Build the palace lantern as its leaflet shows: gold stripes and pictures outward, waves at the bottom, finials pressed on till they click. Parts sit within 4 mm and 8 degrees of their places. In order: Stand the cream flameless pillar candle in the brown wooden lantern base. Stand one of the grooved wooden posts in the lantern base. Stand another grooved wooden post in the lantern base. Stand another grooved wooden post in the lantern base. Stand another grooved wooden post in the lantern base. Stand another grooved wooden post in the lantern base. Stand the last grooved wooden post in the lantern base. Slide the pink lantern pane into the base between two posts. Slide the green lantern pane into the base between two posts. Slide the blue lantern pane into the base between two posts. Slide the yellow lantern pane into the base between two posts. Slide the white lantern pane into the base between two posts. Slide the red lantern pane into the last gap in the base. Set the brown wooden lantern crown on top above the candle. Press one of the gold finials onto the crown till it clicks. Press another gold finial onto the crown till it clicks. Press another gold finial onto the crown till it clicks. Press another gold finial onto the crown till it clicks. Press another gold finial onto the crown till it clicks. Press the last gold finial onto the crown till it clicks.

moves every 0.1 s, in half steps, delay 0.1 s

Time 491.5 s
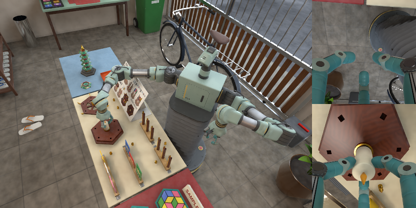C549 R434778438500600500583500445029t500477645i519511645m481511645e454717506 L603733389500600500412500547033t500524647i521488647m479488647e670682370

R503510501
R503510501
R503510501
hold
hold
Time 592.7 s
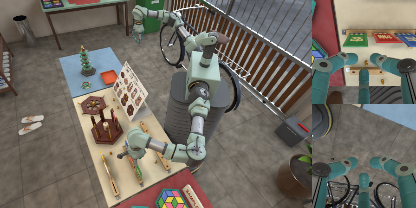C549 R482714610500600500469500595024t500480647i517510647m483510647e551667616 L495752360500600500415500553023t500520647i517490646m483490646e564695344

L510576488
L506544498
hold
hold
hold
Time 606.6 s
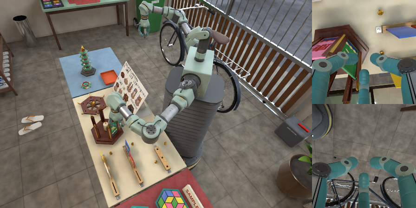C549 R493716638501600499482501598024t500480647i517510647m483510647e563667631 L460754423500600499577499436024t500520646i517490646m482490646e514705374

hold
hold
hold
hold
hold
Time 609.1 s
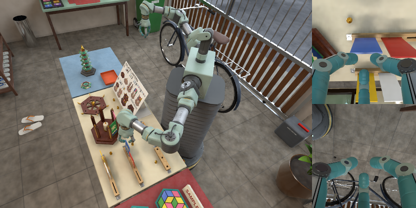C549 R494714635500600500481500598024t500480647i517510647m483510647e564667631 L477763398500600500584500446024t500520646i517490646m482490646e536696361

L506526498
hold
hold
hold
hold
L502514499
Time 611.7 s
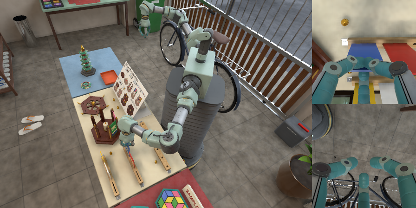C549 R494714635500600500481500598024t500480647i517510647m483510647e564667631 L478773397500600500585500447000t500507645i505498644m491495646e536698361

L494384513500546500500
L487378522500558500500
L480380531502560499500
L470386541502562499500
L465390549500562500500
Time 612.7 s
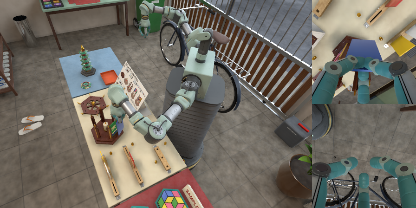C549 R494714635500600500481500598024t500480647i517510647m483510647e564667631 L465727414500600501519501402000t500507644i505499644m492494645e516693372

L437436588498562501500e423434580
L434448591501562502500e424442588
L431458594501562502500
L429470597501562502500
L429480597501562502500
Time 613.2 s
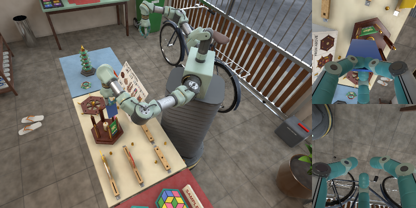C549 R494714635500600500481500598024t500480647i517510647m483510647e564666631 L450714434500600500469500405000t500507644i505499644m492494645e499678389

L437498588501562502500
L447512575501562502500
L464522552501562502500
L478526532501560502500
L490534514501550502500
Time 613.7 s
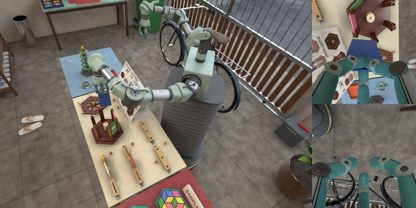C549 R494714635500600500481500598024t500480647i517510647m483510647e564666631 L436714453500600500428500431000t500507644i505499644m492494645e488673409

L496538508501540502500
L501528502500524500500
hold
hold
hold
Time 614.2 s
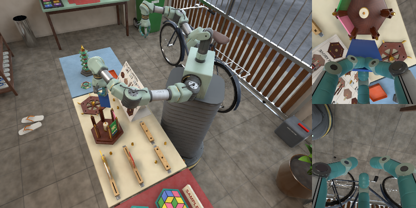C549 R494714635500600500481500598024t500480647i517510647m483510647e564666631 L434721456500600500412500453000t500507644i506499644m492494645e487676411

hold
hold
L503498497
L502498495
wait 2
L504496499
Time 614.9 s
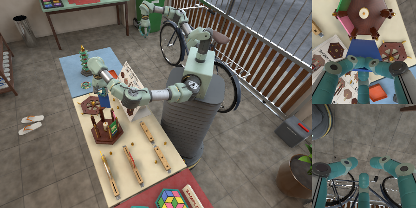C549 R494714635500600500481500598024t500480647i517510647m483510647e564666631 L434721456500600500412500453000t500507644i506499644m492494645e487676410

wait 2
L503502501500490500500
L501508502500482500500
L501516502
L501522502
L502526499
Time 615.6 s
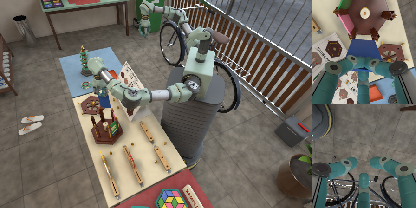C549 R494714635500600500481500598024t500480647i517510647m483510647e564666631 L434722456500600500415500447000t500507644i506499644m492494645e487678411

L504528499
L504528499
L504528499
hold
L502506499
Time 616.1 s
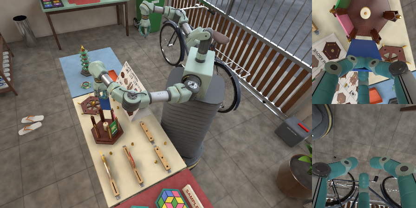C549 R494714635500600500481500598024t500480647i517510647m483510647e564666631 L434729456500600500416500446000t500507644i506499644m492494645e486682410

hold
hold
hold
L504524499503498501500
L506552498
L505584496501500504500
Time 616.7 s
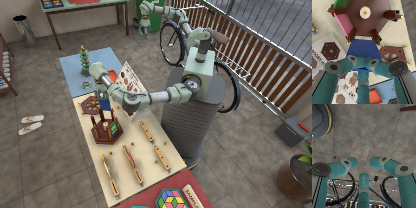C549 R494714635500600500481500598024t500480647i517510647m483510647e564666631 L434732456500600501416500446000t500507644i506499644m492494645e486683409

L505600496
L503606497
L504602499
L502584499
L502564499
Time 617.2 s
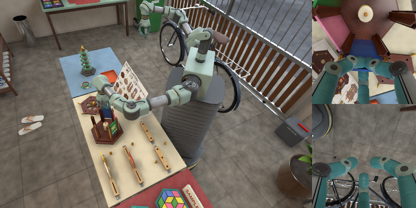C549 R494714635500600500481500598024t500480647i517510647m483510647e564666631 L434755456499600501416499446000t500507644i506499644m492494645e487697407

L502542499
L502526499
L502512499
L502502499e498514507
Le498512507
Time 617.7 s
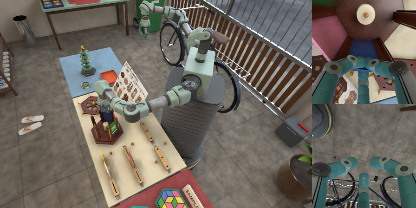C549 R494714635500600500481500598024t500480647i517510647m483510647e564666631 L434763456499600501416499446000t500507644i506499644m492494645e487703407

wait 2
Lt500484490i479511484m523515483
L504496499t500494497i492504495m508505495
Lt500501500i501500500m499500500
Lt500502500i502499500m498499500
Lt500503500i503498500m498499500
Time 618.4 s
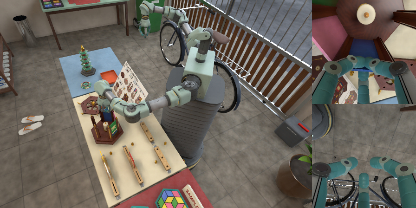C549 R494714635500600500481500598024t500480647i517510647m483510647e564666631 L434763456499600501416499446001t500508645i506499645m491493646e487704407

Lt500503499i503498499m497498499
Lt500506501i507495501m494497500
Lt500507501i507494501m495498500
Li506495502
L502496499t500504501m499500501
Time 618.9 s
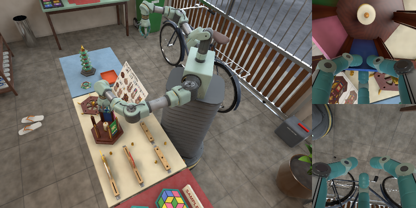C549 R494714635500600500481500598024t500480647i517510647m483510647e564666631 L434763456499600501416499446015t500515646i513494645m485490646e487704407

L502476499500502500500
L501450497500504500500t500502501i502498501m499500501
L503436490500514500500m499500500
L503440480500526500500t500501500i501499500
L504448460500534500500
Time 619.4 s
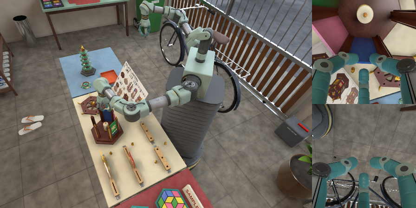C549 R494714635500600500481500598024t500480647i517510647m483510647e564666631 L434757455499600501414499449023t500519647i517491647m483490647e487700406

L506452436500536500500
L507456410500536500500
L509462392500536500500
L509474381500536500500
L510484377500536500500
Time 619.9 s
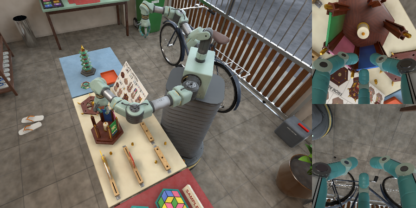C549 R494714635500600500481500598024t500480647i517510647m483510647e564666631 L435746440499600501403499474023t500520647i517490646m483490647e492692397

L509492375500536500500
L509498375500536500500
L510506377500536500500
L510512379497536499500
L510520379498536501500
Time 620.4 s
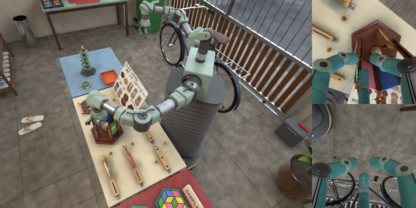C549 R494714635500600500481500598024t500480647i517510647m483510647e564666631 L436745412499600502400499502023t500520647i517490646m483490647e502690384

L509528381498536501500
L509540386498536501500
L509550392498538501500
L509560409498538501500
L506564431498536501500
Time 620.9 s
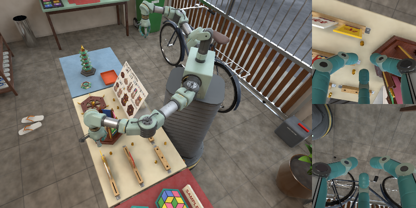C549 R494714635500600500481500598024t500480647i517510647m483510647e564666631 L438753386500600501405500530023t500520647i517490646m483490647e509692378

L504564460498532501500
L503560480500526500500
L502540495501516502500
L502518499
hold
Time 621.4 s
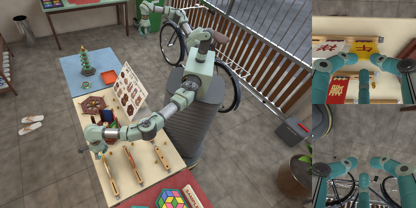C549 R494714634500600500481500598024t500480647i517510647m483510647e564667631 L438767376500600501414500551023t500520647i517490646m483490647e508698378

L504498500
hold
hold
L503508501
L503524503t500497500i498501500m502501500
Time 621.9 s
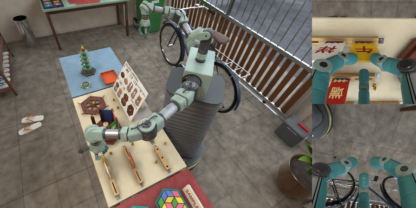C549 R494714634500600500481500598024t500480647i517510647m483510647e564666631 L438768376500600501414499552023t500520647i517490646m483490647e509698378

L503532503t500495500i496502500m504503500
L503532503t500495500m504503500
L504520500t500495500i496502500m505503500
Lt500495500i496502500m505502500
Lt500495500i496502500m505502500
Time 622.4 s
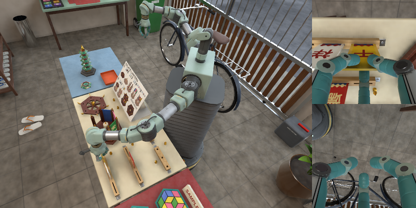C549 R494714635500600500481500598024t500480647i517510647m483510647e564667631 L438775376500600501414499552014t500514647i514492646m487493647e508701378

L503496501t500495500i496502500m505503500
Lt500499500i496503500m501501500
Lt500501500i495503500
Li495503500
Li494503499
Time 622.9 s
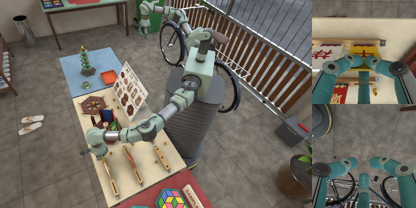C549 R494714635500600500481500598024t500480647i517510647m483510647e564666631 L439775376500600501414499552006t500511647i509495647m489494648e508701378

L501496504t500490496i489505493m513507493
Lt500480489i478511483m525514483
Lt500474482i470516471m534519471
Li471515473
Lt500476484
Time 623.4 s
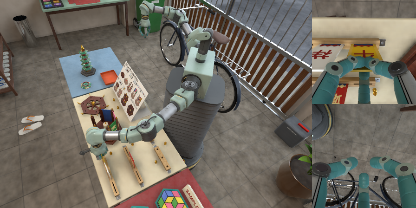C549 R494714635500600500481500598024t500480647i517510647m483510647e564666631 L438775376500600501414499552000t500507646i505498646m491495647e508701378

hold
L503484501
L503454501500498500500
L503420503498492501500
L503392507498480501500
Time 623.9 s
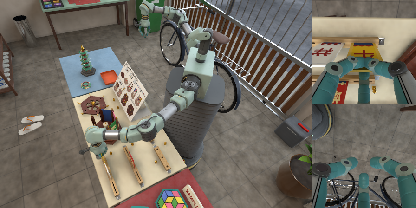C549 R494714634500600500481500598024t500480647i517510647m483510647e564667631 L438770376500600501414499551000t500507645i505498645m491495647e508700378

L502378516500468500500
L500372528500462500500
L498374539500462500500
L496380553499462498500
L494386564499462498500
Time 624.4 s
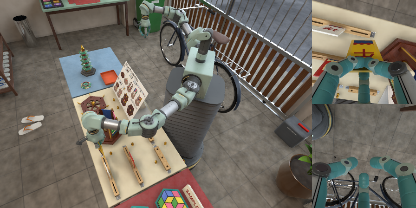C549 R494714634500600500481500598024t500480647i517510647m483510647e564666631 L438744382499600500404499528000t500507645i505498645m491495647e509690377

L492394576499462498500
L492402586500462500500
L491412597500462500500
L490426604500462500500
L489444607499462498500
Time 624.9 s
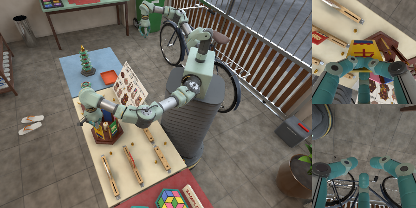C549 R494714635500600500481500598024t500480647i517510647m483510647e564666631 L435722400499600500400499498000t500507645i505498645m491495647e504679384

L489464598499462498500
L494484575500462500500
L497500548500462500500
L500508528500462500500
L501514515502464499500
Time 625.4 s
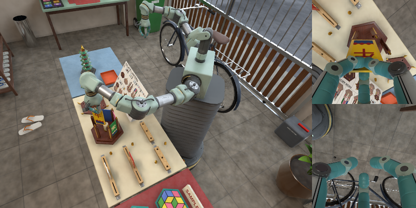C549 R494714635500600500481500598024t500480647i517510647m483510647e564666631 L433716418500600499405500468000t500507645i505498645m491495647e497676393

L503522507502470499500
L501524504500480500500
L503516501500490500500
hold
hold
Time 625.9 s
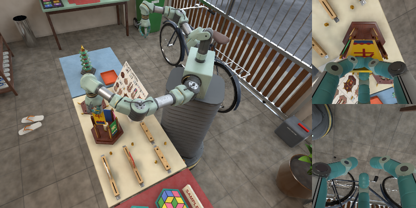C549 R494714635500600500481500598024t500480647i517510647m483510647e564666631 L433721420500600500412500452000t500507645i505498645m491495647e496679393

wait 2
L502510499
L500524500500498500500
L500534500
L502536499
L504534499
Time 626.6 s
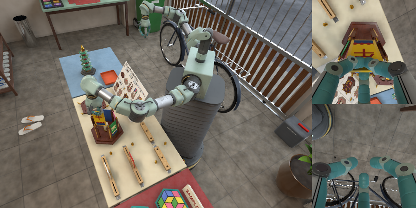C549 R494714635500600500481500598024t500480647i517510647m483510647e564666631 L433725420501600500413500451000t500507645i505498645m491495647e496682393

L504528499
L503516501
hold
hold
hold
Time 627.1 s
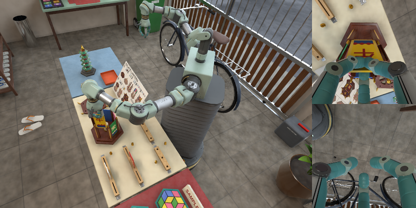C549 R494714635500600500481500598024t500480647i517510647m483510647e564666631 L433731420501600500413500451000t500507645i505498645m491495647e496685392

L506522498501500504500
L509550495502500506500
L510584492502498506500
L509600495504500505500
L506606498503500503500
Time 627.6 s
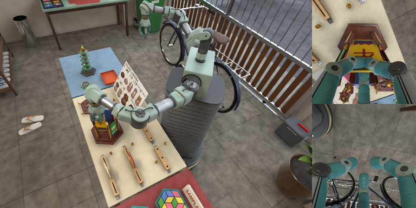C549 R494714635500600500481500598024t500480647i517510647m483510647e564666631 L433741419498600501413498451000t500507645i505498645m491495647e498690389

L504600499
L502582499
L502564499
L503542501
L503524501
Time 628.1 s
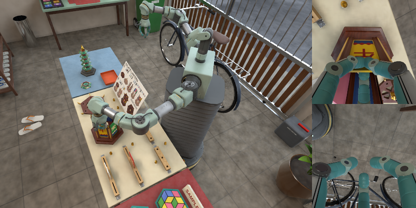C549 R494714635500600500481500598024t500480647i517510647m483510647e564666631 L433761419497600502413498451000t500507645i505498645m491495647e500701387

L503510501
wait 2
Lt500482489i477512482m526515481
L504496499t500494497i492505495m510506495
Lt500501500i501500500m499500500
Lt500502500i502499500m498499500
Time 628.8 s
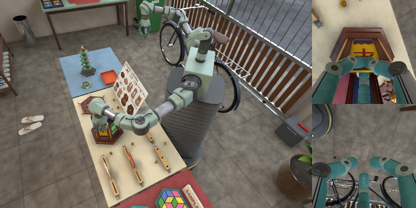C549 R494714635500600500481500598024t500480647i517510647m483510647e564666631 L434764419497600502413498451001t500508646i506498646m490495647e500703388

Lt500503499i502498499m498498499
Lt500503499i503498499m498498499
Lt500507500i508495500m494496499
Lt500507501i508494501
Lt500506501m497498500
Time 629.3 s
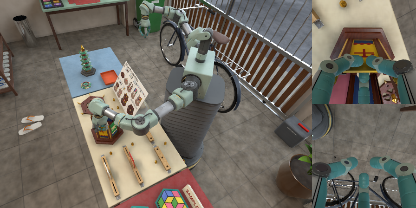C549 R494714635500600500481500598024t500480647i517510647m483510647e564666631 L434764419497600502413498451013t500514645i512495645m485492646e500703387

L503490501
L502468499500502500500
L501448497500508500500t500502500i502499500m499500500
L504444492500518500500
L507452485500530500500
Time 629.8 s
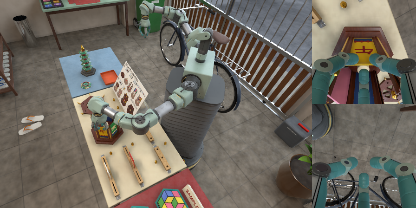C549 R494714635500600500481500598024t500480647i517510647m483510647e564666631 L434759419497600502412498452022t500519646i516491646m483490646e500701387

L513458465499536498500
L516460445497538499500
L523464419497538499500
L527470400500538500500
L533480387499538498500
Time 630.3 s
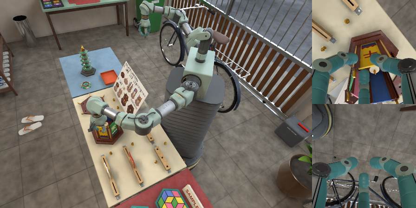C549 R494714635500600500481500598024t500480647i517510647m483510647e564666631 L436749407498600501402498480024t500520646i518490646m482490646e503695383

L533488383499538498500
L531498384497540499500
L531508384498540501500
L530518386498540501500
L531526388498538501500
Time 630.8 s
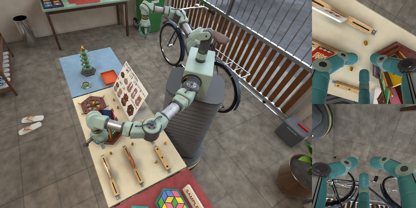C549 R494714635500600500481500598024t500480647i517510647m483510647e564666631 L443749381499600501401499511024t500520646i518490646m482490646e513693374

L530538393497538499500
L528548404497538499500
L523554425498540501500
L515554449498538501500
L509554473498532501500
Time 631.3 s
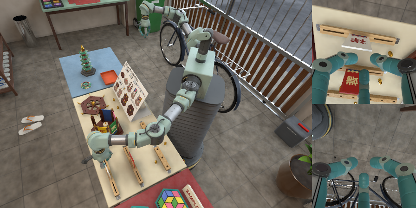C549 R494714634500600500481500598024t500480647i517510647m483510647e564667631 L448758360500600501407500537024t500520646i518490646m482490646e518695370

L506548487498524501500
L505530496
hold
hold
hold
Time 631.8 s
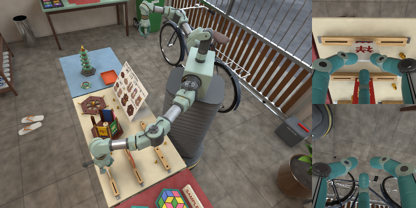C549 R494714634500600500481500598024t500480647i517510647m483510647e564667631 L449767356500600500415500552024t500520646i518490646m482490646e518699371

hold
L501500502
L501514502
L501530504t500497500i497501500m504502500
L503534503t500496500i496502500
L503530501m504502500
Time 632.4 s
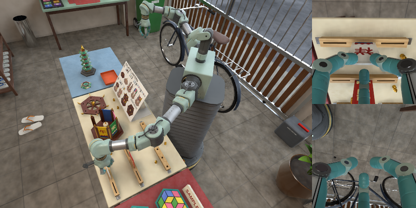C549 R494714635500600500481500598024t500480647i517510647m483510647e564666631 L449771356500600500415500552022t500519646i517490646m484491647e517700371

L503518501t500496500i496502500m504502500
Lt500496500i496502500m504502500
Lt500496500i496502500m504502500
Lt500496500i496502500m505503500
Lt500496500i496502500m505503500
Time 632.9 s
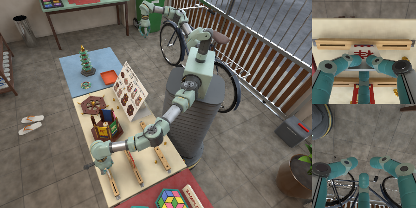C549 R494714634500600500481500598024t500480647i517510647m483510647e564666631 L449775356500600500414500552009t500513646i511493646m489494647e517701372

Lt500498500i496503500m500500499
Lt500501500i495503500m500500499
Li494503500
Lt500499500i498501499m503502499
Lt500489495i487507491m515508492
